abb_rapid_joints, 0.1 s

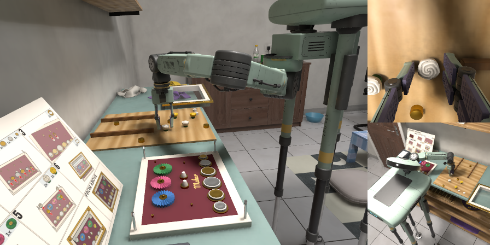R joints -48 106 86 112 -106 -88 26, 669 -79 41, 0 0 -100, 100 -1 0, 40. Torso joints 571. Base. Camera 661 844 383, -7 -93 -35, -99 10 -5
MoveAbsJ [-47.7,105.6,85.6,112.2,-106.1,-88.1,25.9], vmax, fine, tool0;
g_MoveTo 40.1;
Set_torso [571.5];
Set_base [0.0,0.0,0.0];

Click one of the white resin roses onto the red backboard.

MoveAbsJ [-47.6,105.0,86.3,112.5,-105.2,-87.7,25.6], vmax, fine, tool0;
Set_base [0.1,-0.1,0.0];
